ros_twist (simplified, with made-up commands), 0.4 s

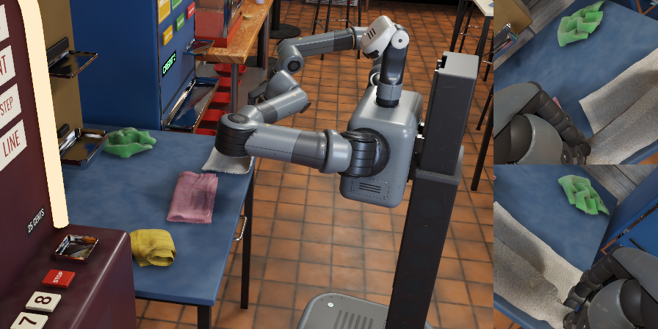R 485 -244 872, -8 -2 -100, 97 22 -8, 0, tips 17 42 122, 24 58 125, 6 55 124, -13 50 121. L 445 -33 877, -8 -2 -100, -97 -24 8, 0, tips 14 -43 123, 24 -48 124, 6 -51 125, -13 -48 121. Base. Camera -99 1521 1705, 29 -83 -48, -94 -35 3

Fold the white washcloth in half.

right_twist: {linear: {x: 0.031, y: 0.005, z: -0.002}, angular: {x: -0.01, y: 0.03, z: 0.00}}
right_gripper: {position: 0.000}
right_thumb: {thumb_x: 0.000, thumb_y: 0.000, thumb_z: 0.000}
right_index: {index_x: 0.000, index_y: 0.000, index_z: 0.000}
right_middle: {middle_x: 0.000, middle_y: 0.000, middle_z: 0.000}
right_ring: {ring_x: 0.000, ring_y: 0.000, ring_z: 0.000}
left_twist: {linear: {x: 0.034, y: 0.006, z: 0.000}, angular: {x: -0.01, y: 0.03, z: 0.00}}
left_gripper: {position: 0.000}
left_thumb: {thumb_x: 0.000, thumb_y: 0.000, thumb_z: 0.000}
left_index: {index_x: 0.000, index_y: 0.000, index_z: 0.000}
left_middle: {middle_x: 0.000, middle_y: 0.000, middle_z: 0.000}
left_ring: {ring_x: 0.000, ring_y: 0.000, ring_z: 0.000}
cmd_vel: {linear: {x: 0.000, y: 0.000}, angular: {z: 0.000}}
